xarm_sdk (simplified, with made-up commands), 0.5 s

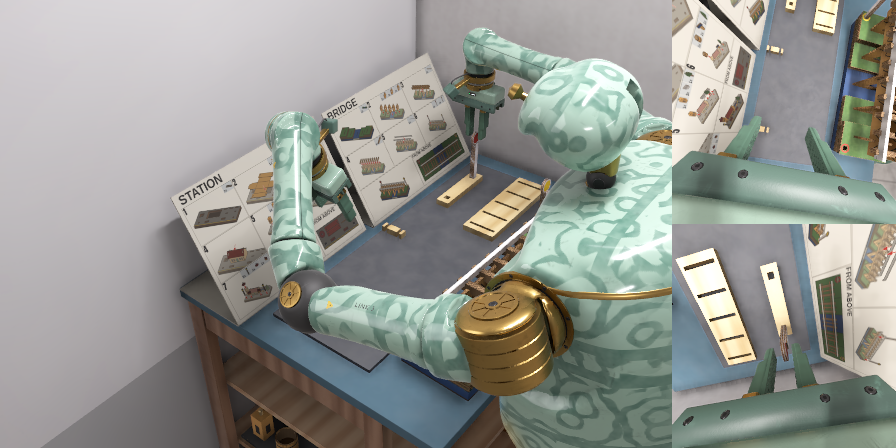R 593 -519 147, 0 -1 -100, 100 -1 0, 23. L 569 0 234, -1 -42 -91, -100 4 0, 62. Base. Camera -224 847 1037, 55 -59 -59, -75 -65 -5
right.set_servo_cartesian([592.7, -518.5, 147.1, 179.7, 0.5, 89.4])
right.set_gripper_position(175)
left.set_servo_cartesian([568.5, 0.3, 234.4, -179.9, -25.0, -92.3])
left.set_gripper_position(480)
base.move(0.0, 0.0, 0.0)

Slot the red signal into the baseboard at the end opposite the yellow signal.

right.set_servo_cartesian([593.2, -519.2, 118.2, 179.7, 0.5, 89.5])
left.set_servo_cartesian([568.7, 0.2, 234.2, -179.9, -25.0, -92.3])
